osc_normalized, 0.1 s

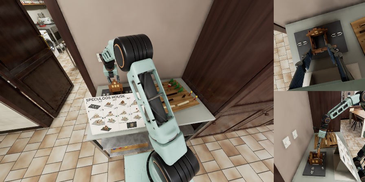R 662 218 240, 34 0 -94, 2 -100 0, 53. Base. Camera 1 123 743, 71 -11 -70, -16 -99 0

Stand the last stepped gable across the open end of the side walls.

[-0.004, 0.001, -0.004, 0.000, 0.000, 0.000, 0.38, 0.000, 0.000, 0.000]
